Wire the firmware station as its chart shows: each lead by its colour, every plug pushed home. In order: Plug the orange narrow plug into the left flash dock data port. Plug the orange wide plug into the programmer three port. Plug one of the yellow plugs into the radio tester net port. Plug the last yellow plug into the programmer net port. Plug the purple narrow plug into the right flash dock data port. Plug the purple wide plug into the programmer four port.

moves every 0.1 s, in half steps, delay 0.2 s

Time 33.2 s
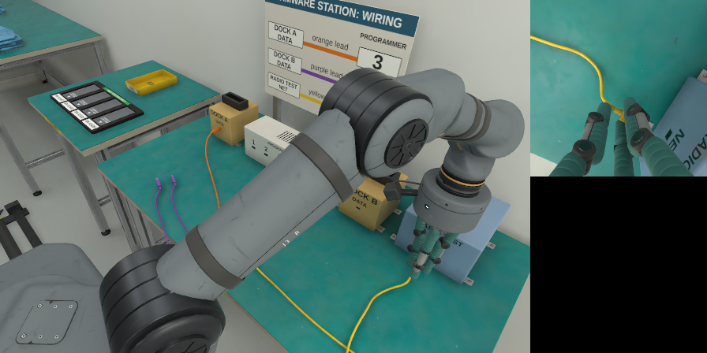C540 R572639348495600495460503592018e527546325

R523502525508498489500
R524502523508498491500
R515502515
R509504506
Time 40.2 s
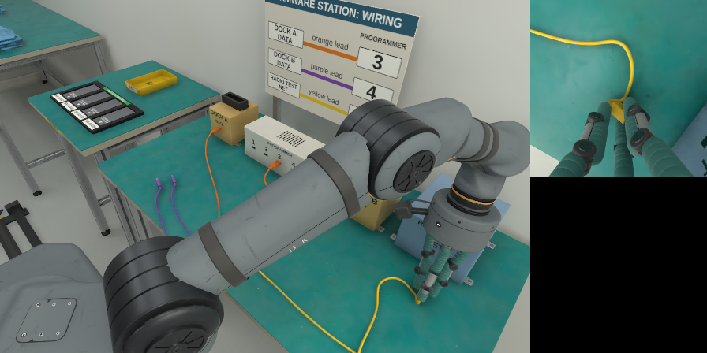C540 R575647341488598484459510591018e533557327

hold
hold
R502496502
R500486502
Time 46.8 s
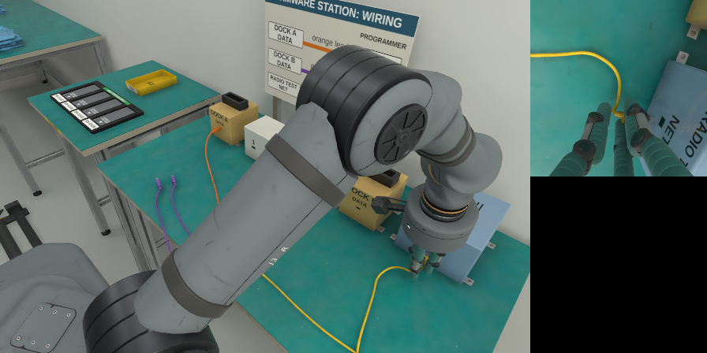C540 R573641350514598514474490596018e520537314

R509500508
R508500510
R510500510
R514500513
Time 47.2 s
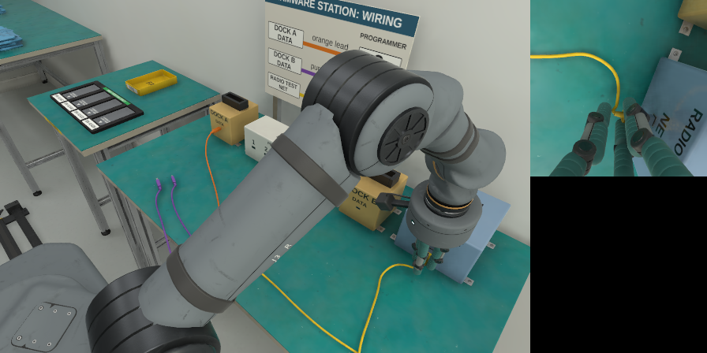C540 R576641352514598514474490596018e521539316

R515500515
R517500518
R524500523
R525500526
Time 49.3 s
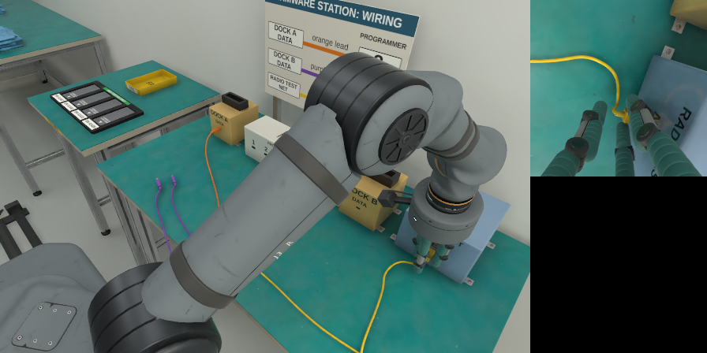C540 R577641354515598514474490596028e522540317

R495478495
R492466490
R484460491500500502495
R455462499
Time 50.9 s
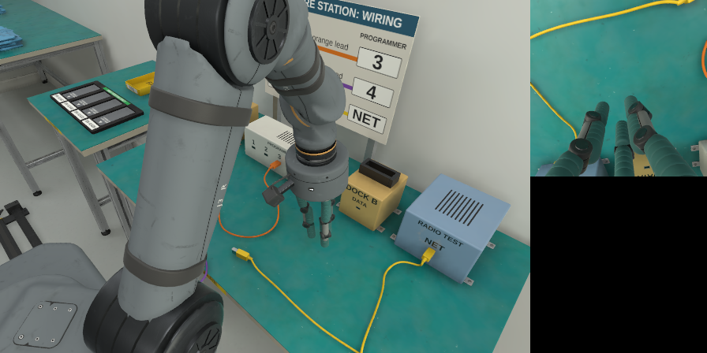C540 R524630361514599502404513523023e491519320

R406504522483432505500
R408504522485440505500
R421504519487454503500
R436504514491468504500
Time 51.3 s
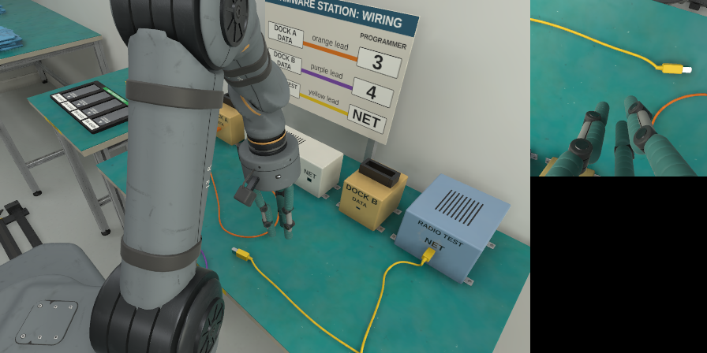C540 R504630365513599496405511471023e483519324

R455502509495480505500
R478500506
R494500501500498502500
R500500500500500500500
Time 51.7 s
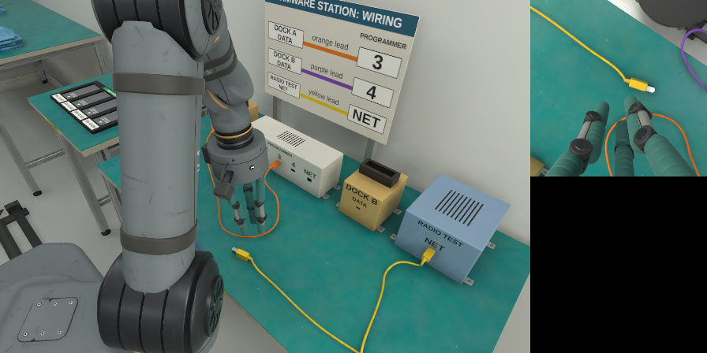C540 R492631368512599493414507450023e477518329

hold
hold
R499518496491500506500
R498534489479500512500
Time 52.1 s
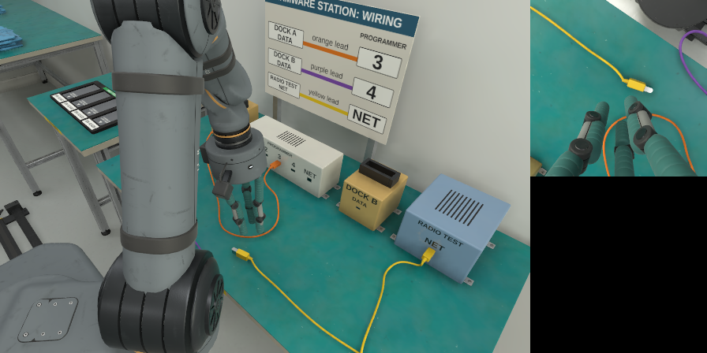C540 R492631368512599493414507450023e477518329

R498538491474500515500
R499534494474500515500
R498534491474500515500
R498538491477500514500
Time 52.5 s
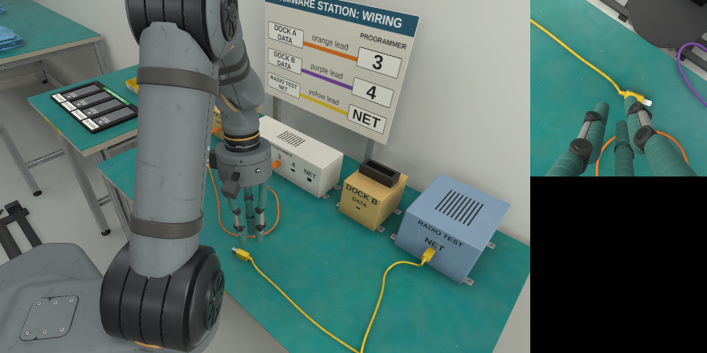C540 R492637366503598478414492450023e480523339

R499540496486500507500
R500536498495500503500
R500524500
R500512500
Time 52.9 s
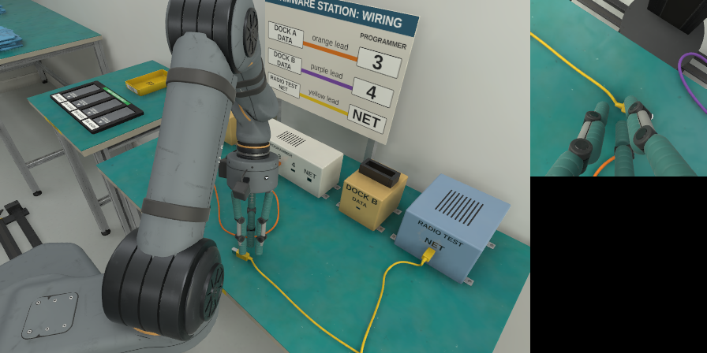C540 R491645365495593465415478452023e484531352

R497504495503500496500
R492504488507500495500
R491506484518500489500
R493508486530500484500
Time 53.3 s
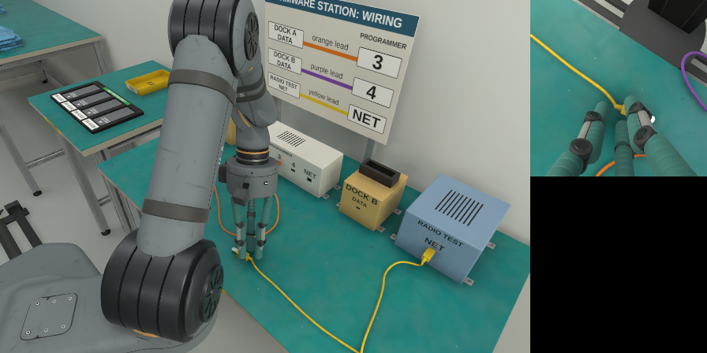C540 R491647364496594466415479452023e485533353

R494508491533500480500
R494504491528500483500
R492502490521500488500
R490500488513500495477
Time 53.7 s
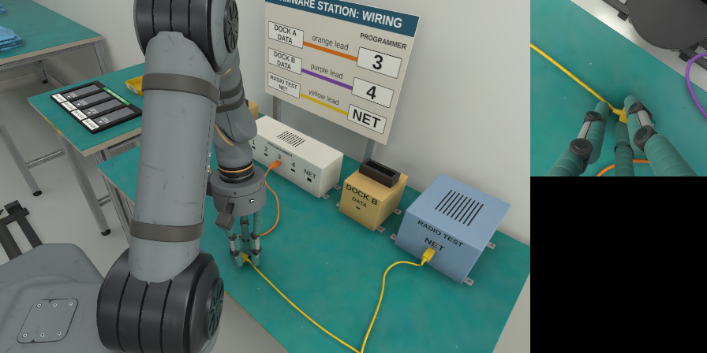C540 R489649361509599487414501450023e478526339

R493500493
hold
hold
hold
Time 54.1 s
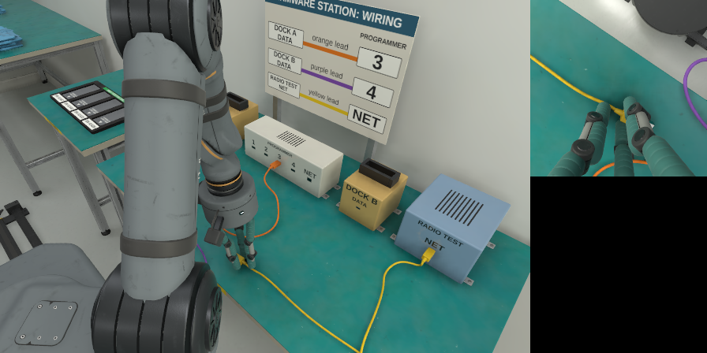C540 R488649359512599493414507450020e476524335

hold
hold
R500492500
R500484500
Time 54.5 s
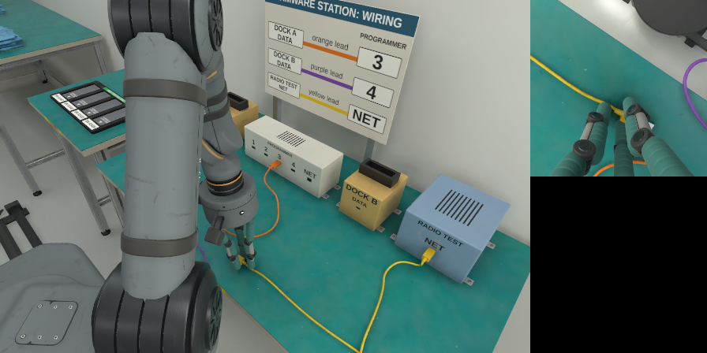C540 R488649359512599493414507450019e477524335

R500472498
R500466498
R500476500
hold
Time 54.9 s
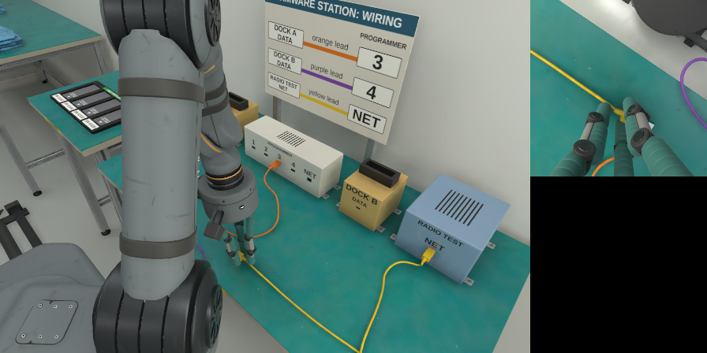C540 R488644359512599493414507450019e476522333

hold
R500500500
R502496502500504498500
R511482518502520498500
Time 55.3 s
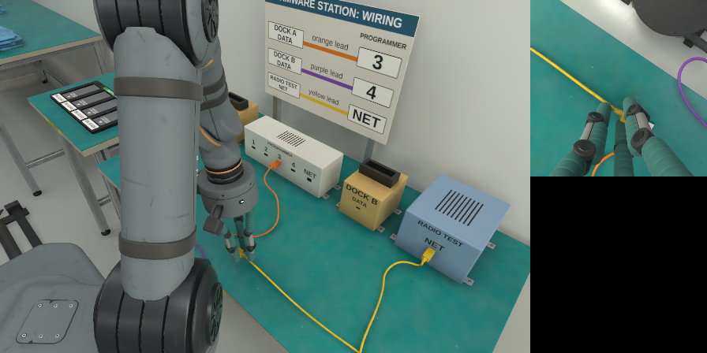C540 R488642359512599493414506450019e476521331

R521466539506540501500
R528466551508558502500
R532474555508568502500
R529484557508574502500e520516520
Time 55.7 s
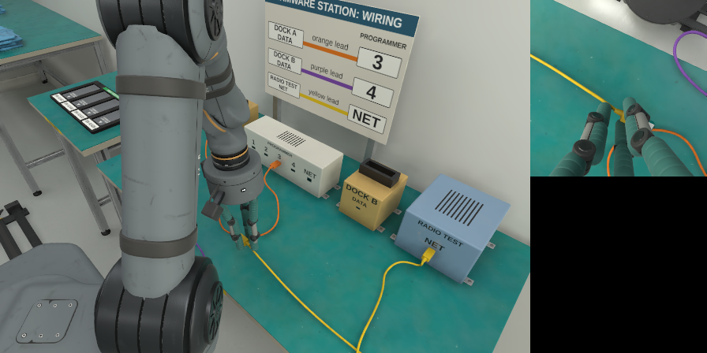C540 R491637364510599493405507469019e477520330

R528490555508574502500
R526496552508572502500
R526498552508572502500
R526502554506572501500
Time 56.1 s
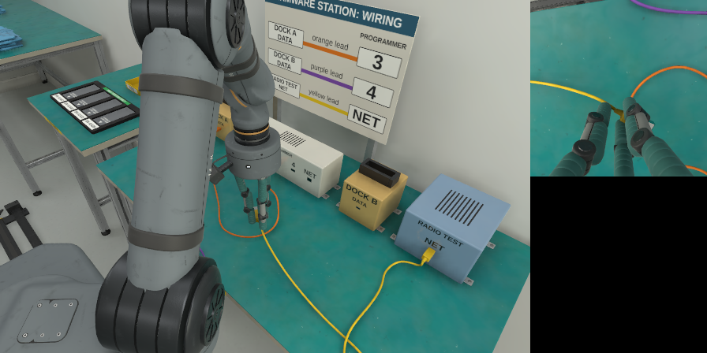C540 R497634376505600494403506523019e482523335

R529502557504574501500
R533506560504572503500
R536510562504570503500
R543518560502556502500
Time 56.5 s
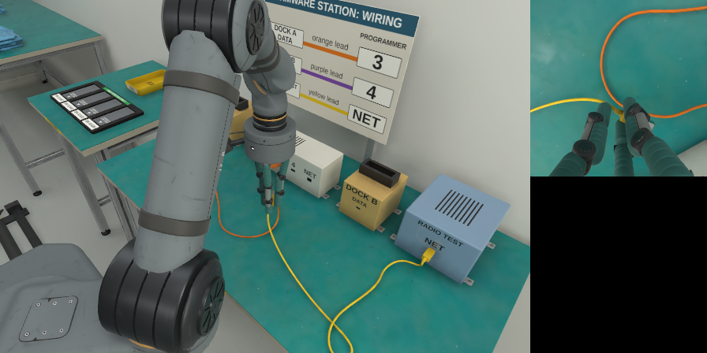C540 R503634388500600495429504571019e486527344

R546524556502536500500
R542522545502518498500
R534512533
R519504516
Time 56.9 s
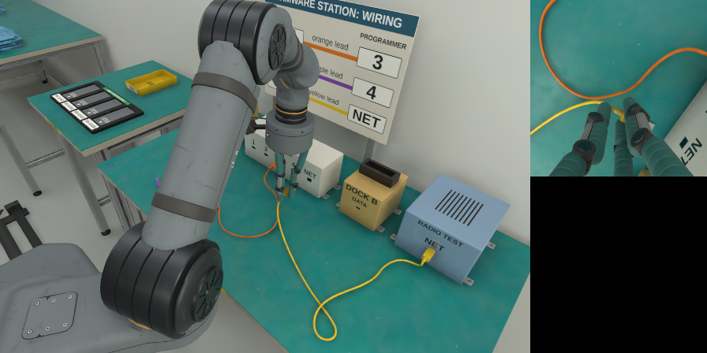C540 R511638401496600496459502591018e493536355

hold
R500500500
hold
hold
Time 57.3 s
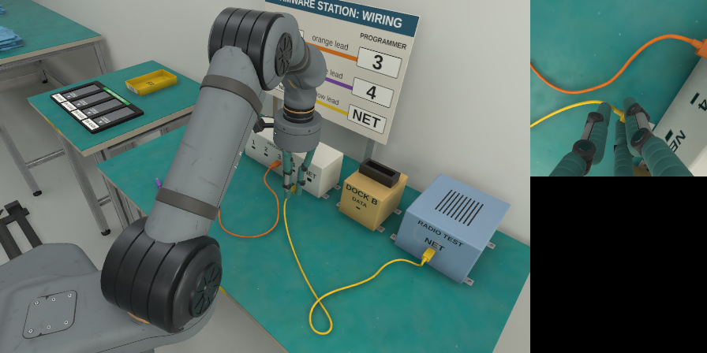C540 R515640404497600497460502592018e495539358

R507502506
R514504509500502500500
R516506511
R514502513
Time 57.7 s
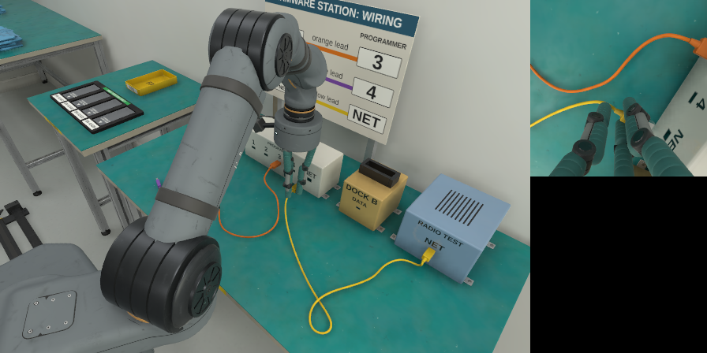C540 R516640405497600497460502592018e495540359

R512500513
R510500510
R509500508
R509500508
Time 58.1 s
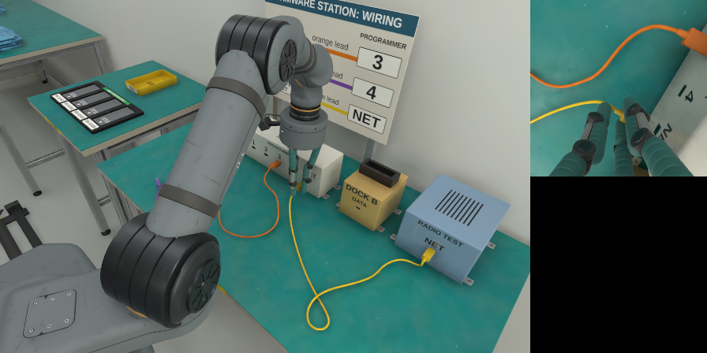C540 R519640407497600497461502592018e497542361

R510500510
R512500511
R514500513502500498500
R515500515
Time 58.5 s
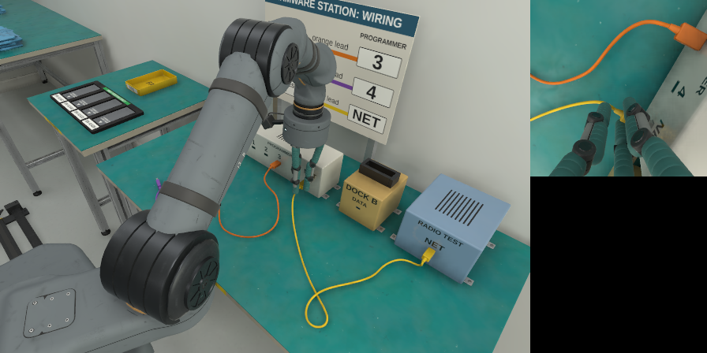C540 R520640409497600496461502592018e498544363

R518500520
R524500523
R522500523
hold
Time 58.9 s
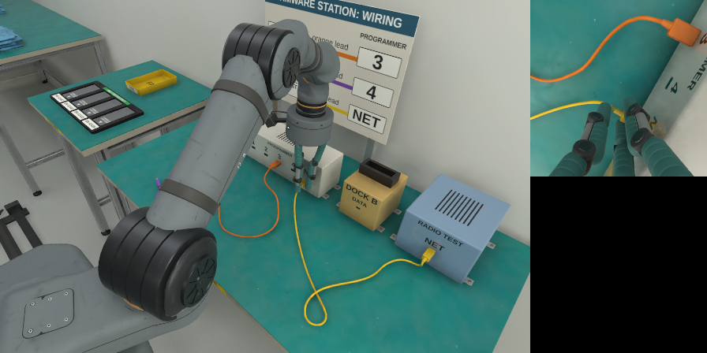C540 R522640410496600496461502592018e499546365

R520500520
R519500518
R510500510
R502500502
R498500500
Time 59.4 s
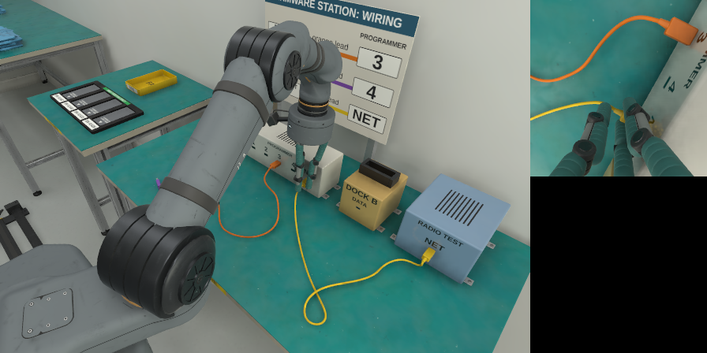C540 R522640410495600495462503592018e500547366

R496498497
R495498497
hold
hold
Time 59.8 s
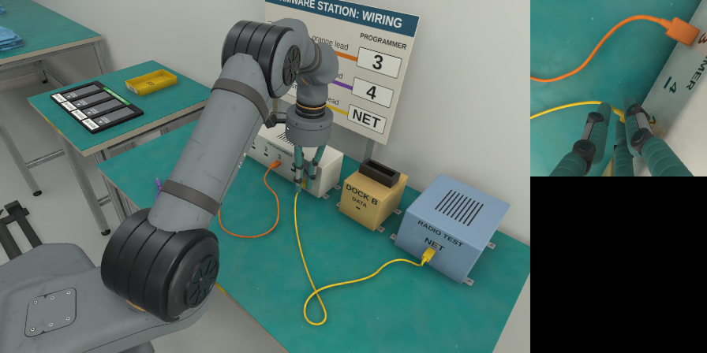C540 R522640410497600498461501592018e498544363

R496498497498500502510
hold
hold
hold
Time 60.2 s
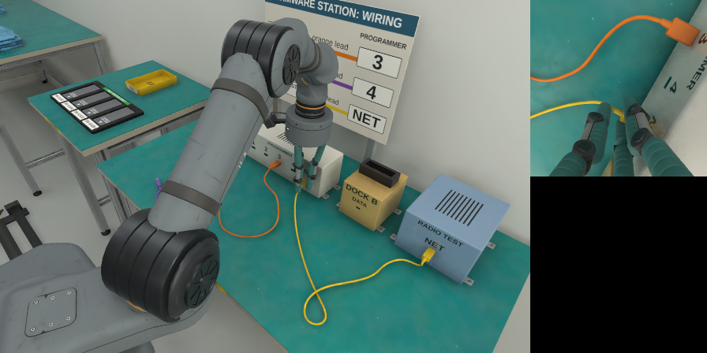C540 R522640410497600497461502592020e498544364

R498496500
R496486497
R493474494
R490462490
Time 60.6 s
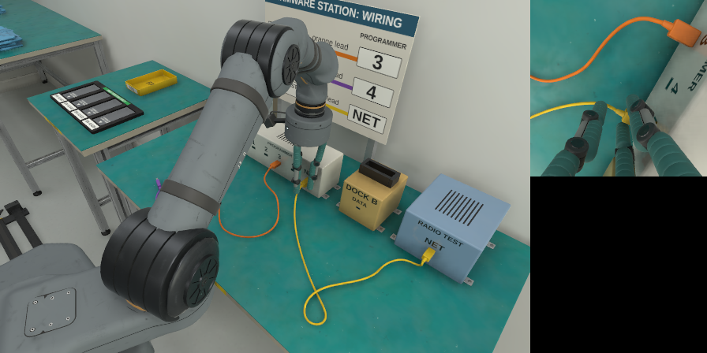C540 R521640410497600497461502592029e498544364

R473460494500500500490
R442466503e466474485
R409476514498488500500
R385486524498472500500
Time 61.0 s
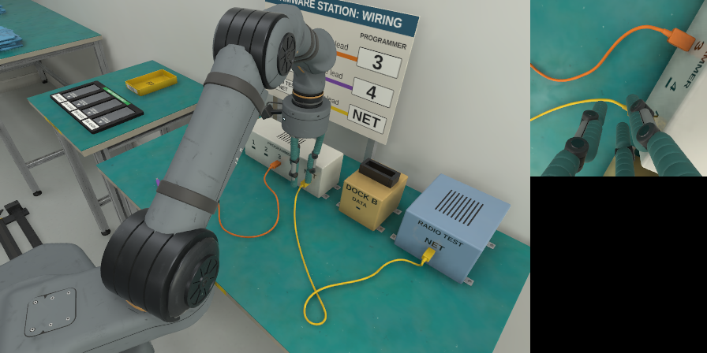C540 R518633409497600497461501592028e495539361

R373494531496456499500
R373500533494444499500
R375502532492438498500
R373504531492432500500
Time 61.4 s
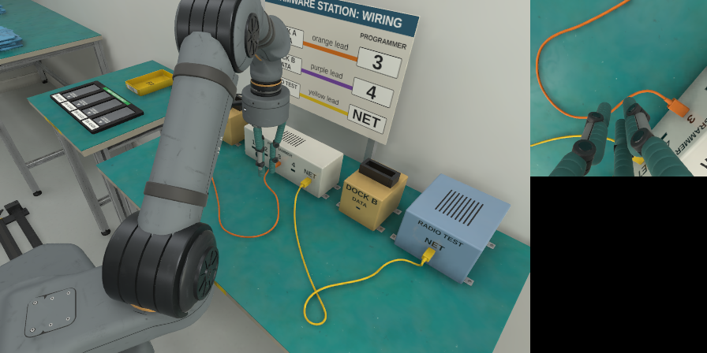C540 R495629413499600496444503583019e483535362

R373504533492432500500
R377504534491436502500
R387506532493446503500
R403506527495458503500
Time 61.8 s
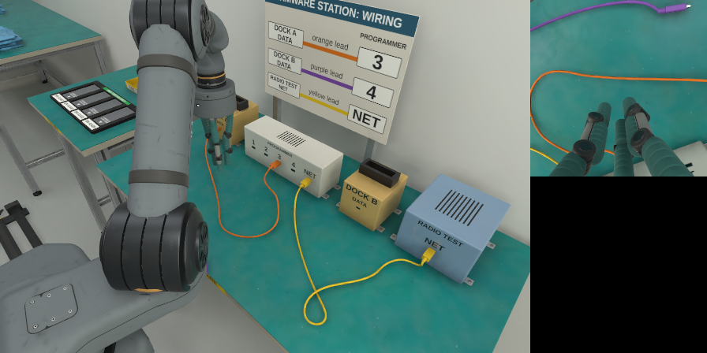C540 R468630419503600491412507546019e466535371

R422504521496472501500
R442504515498482502500
R463502509500490502500
R485500503
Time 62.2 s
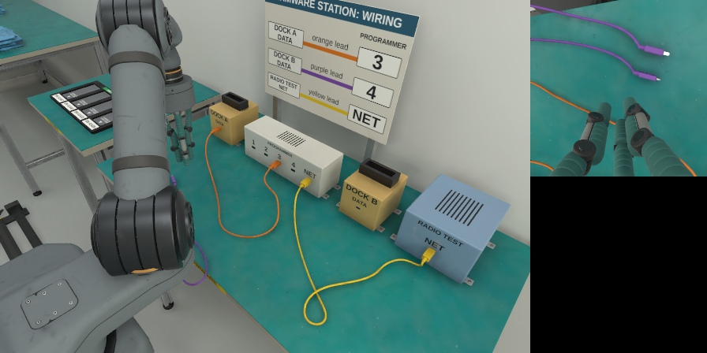C540 R447631425505599487401507515019e452539379

R498500502500500500500
hold
hold
R501516496496500511500
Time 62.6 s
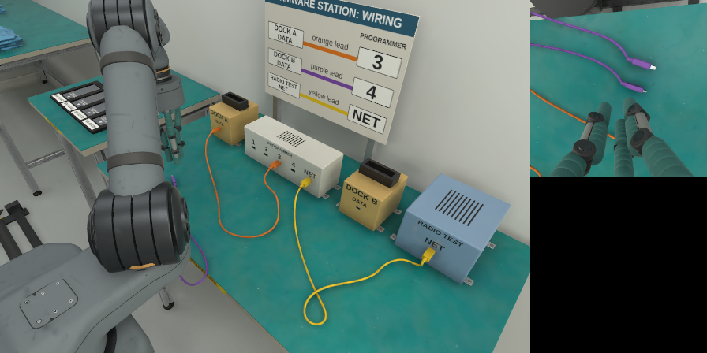C540 R442631426506599487401507511019e449540381

R501532494491500523500
R503540495488500528500
R499536496488498528500
R495536495488498528500
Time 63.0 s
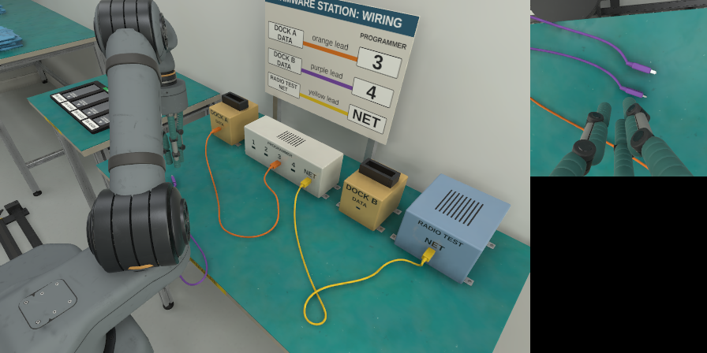C540 R442634426498599484401500510019e452542383

R497538495489500526500
R500542498
R500538498499500506500
R496524497
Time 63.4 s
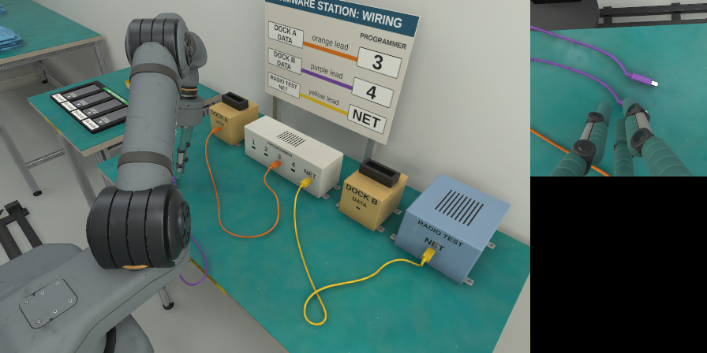C540 R442643425477594474403479511019e459553390

R500512500e505512497
R496504499
R491504496
R485506495503500495500
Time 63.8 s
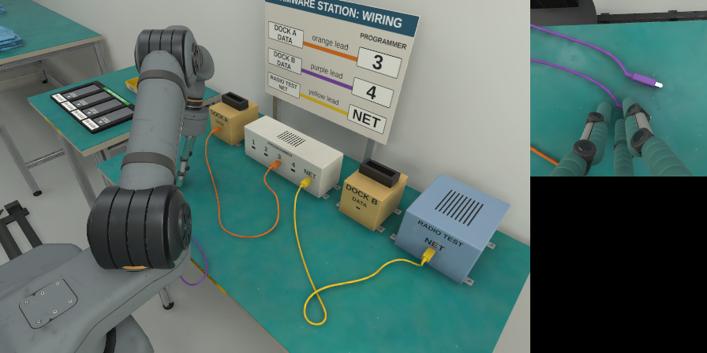C540 R441647424476593474403478511018e460555390

R487508495504500489500
R490508498508500481500
R492508498511500474500
R487508495515500464500
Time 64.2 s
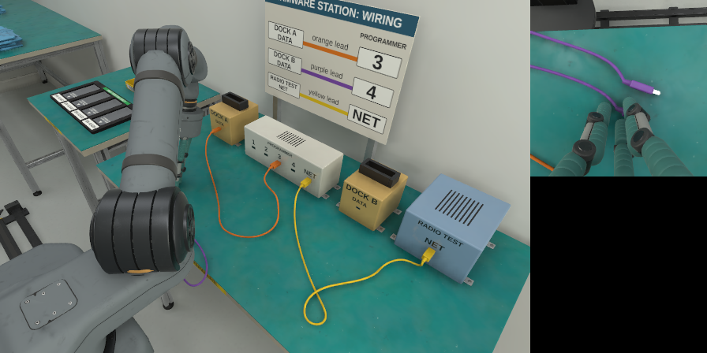C540 R439648423479595476402481510019e458553388

R483510494516500462491
R485510495509500477491
R488510498501500494491
R496508499498500500491
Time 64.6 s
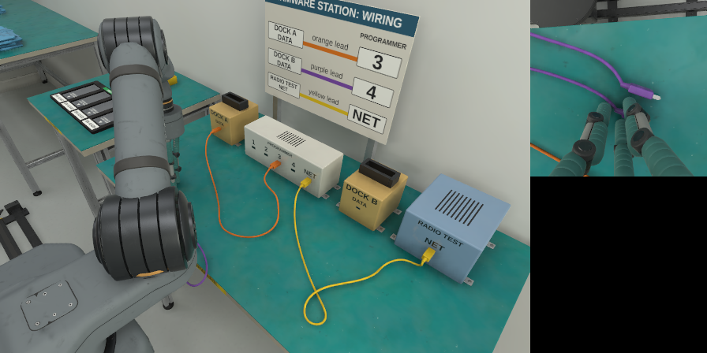C540 R437648422505599488401506510018e446547382

R498506500500500502492
R498506500500500502492
R498504500
R498498498
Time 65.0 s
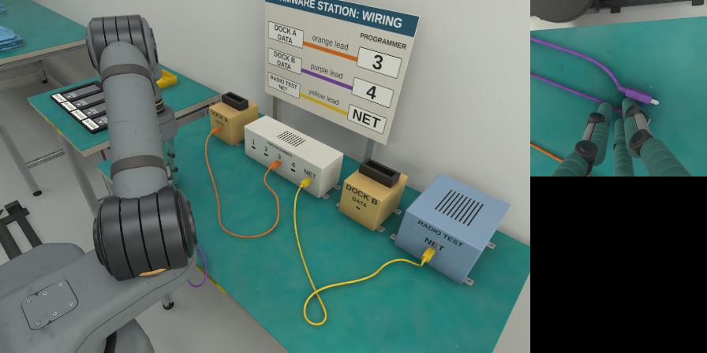C540 R436649422506599488401507510016e446547382

R498488498
R498474498
R500464500
R500474500
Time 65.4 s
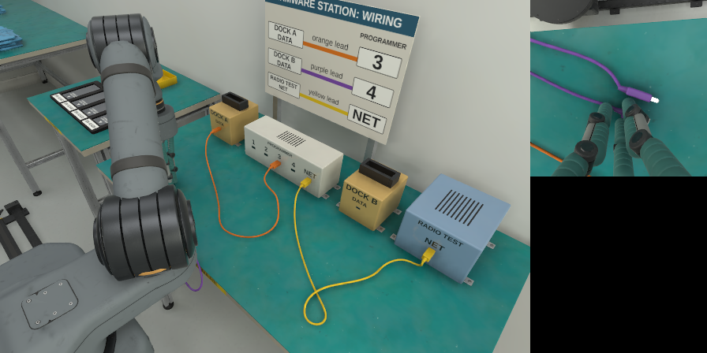C540 R436648422505599487401507510016e446546381

hold
hold
hold
R522484490500504500500
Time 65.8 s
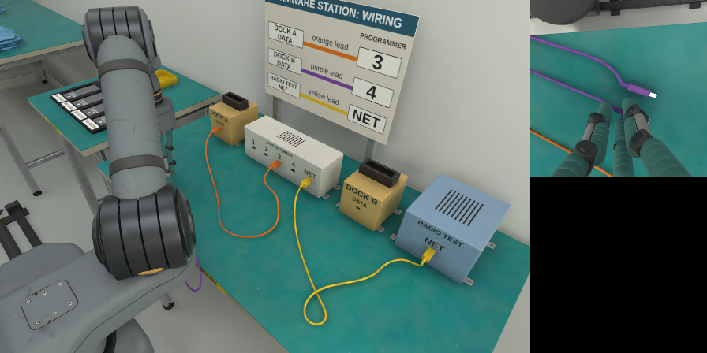C540 R436643422505599487401507510016e446543380

R547466479500512500500
R575458464502522500500
R589460453502528500500
R599466445500534500500
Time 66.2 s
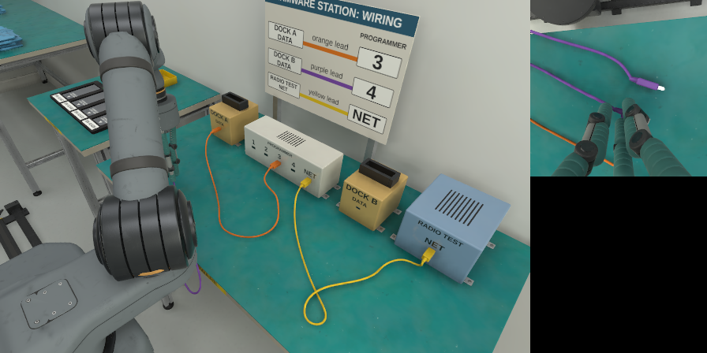C540 R440639420505599487401507514016e450541377

R604474440500540500500
R605482438500544500500
R607486436500548500500
R607492436500548500500
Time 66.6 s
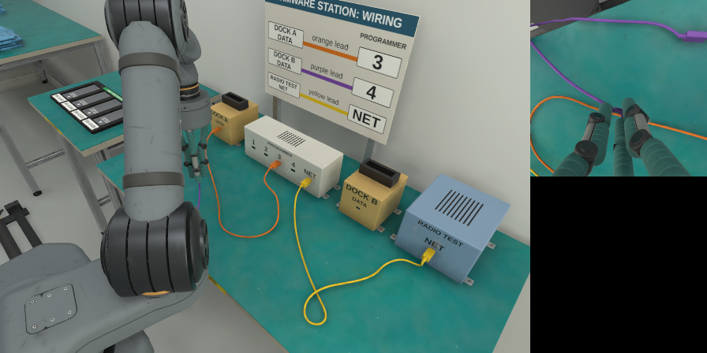C540 R461632409502599489408506538016e464532365

R605496434498548502500
R605498436498548502500
R607500436498548500500e561502449
R607500436498546500500
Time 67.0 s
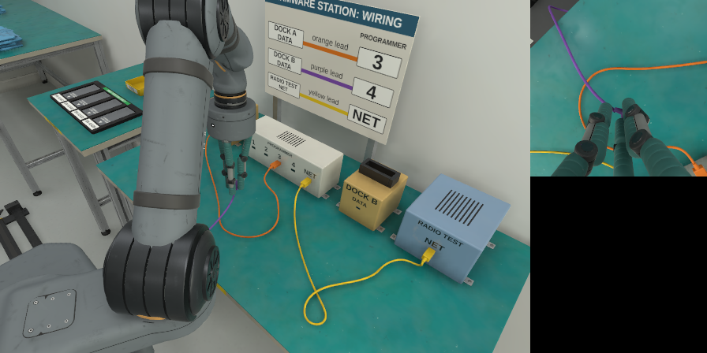C540 R487630393496599489430505571016e482527350

R607502436498542500500
R608504440498538500500
R609508447498532500500
R611512455498524500500
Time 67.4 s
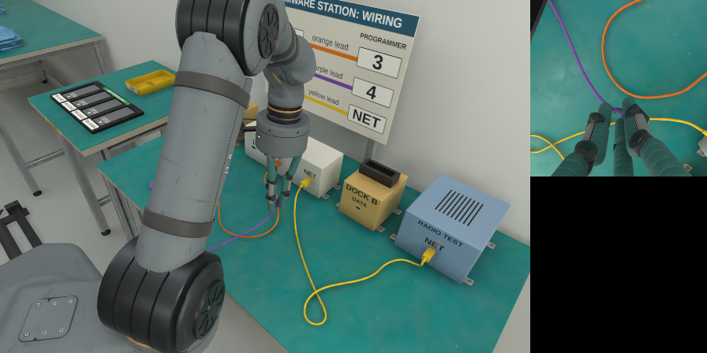C540 R507630382492599490454506589016e492528342

R608520471498514500500
R587528503498506498500
R563532533
R543524541
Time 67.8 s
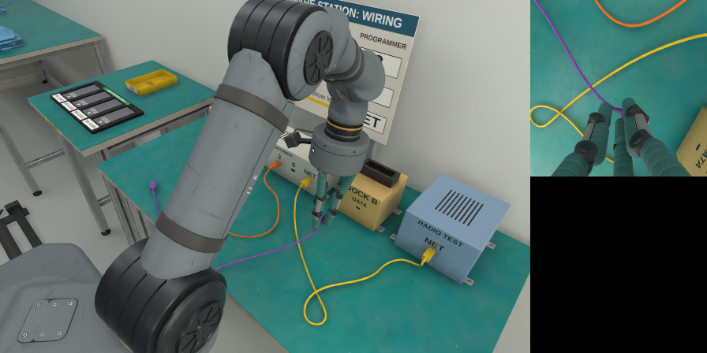C540 R531633372489599490471506596016e505533339

R530514535
R514504519
R505500507
hold
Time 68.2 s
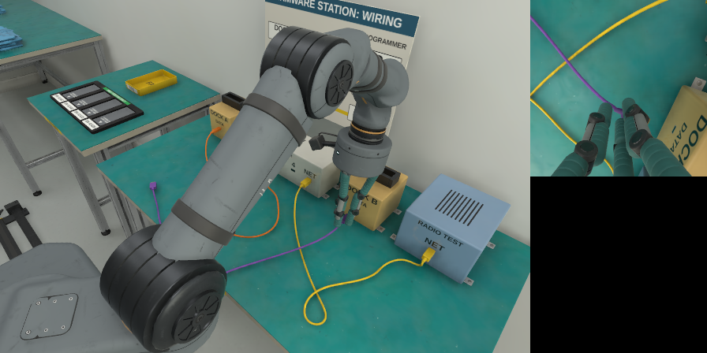C540 R541638379490599489472507596016e512542346

hold
R511502515500502500500
R523502525500506500500
R521502525
